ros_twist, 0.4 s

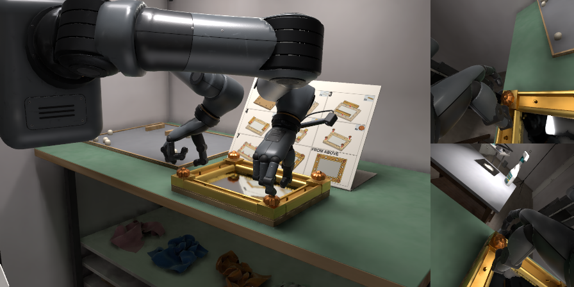R 468 -216 70, -2 -3 -100, -95 -31 3, 28, tips 17 16 108, 27 77 109, 6 44 75, -13 40 66. L 388 46 71, 0 0 -100, 75 -66 0, 28, tips 17 -16 108, 27 -77 109, 6 -44 75, -13 -40 67. Base. Camera -112 -860 393, 53 81 -25, 84 -55 1

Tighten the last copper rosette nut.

right_twist: {linear: {x: 0.096, y: 0.036, z: 0.032}, angular: {x: 0.00, y: -0.01, z: -0.91}}
right_gripper: {position: 0.028}
right_thumb: {thumb_x: 0.000, thumb_y: 0.000, thumb_z: 0.000}
right_index: {index_x: 0.000, index_y: 0.000, index_z: 0.000}
right_middle: {middle_x: 0.000, middle_y: 0.000, middle_z: 0.000}
right_ring: {ring_x: 0.000, ring_y: 0.000, ring_z: 0.000}
left_twist: {linear: {x: 0.043, y: 0.022, z: 0.032}, angular: {x: 0.02, y: 0.01, z: 0.90}}
left_gripper: {position: 0.028}
left_thumb: {thumb_x: 0.000, thumb_y: 0.000, thumb_z: 0.000}
left_index: {index_x: 0.000, index_y: 0.000, index_z: 0.000}
left_middle: {middle_x: 0.000, middle_y: 0.000, middle_z: 0.000}
left_ring: {ring_x: 0.000, ring_y: 0.000, ring_z: 0.000}
cmd_vel: {linear: {x: 0.000, y: 0.000}, angular: {z: 0.000}}
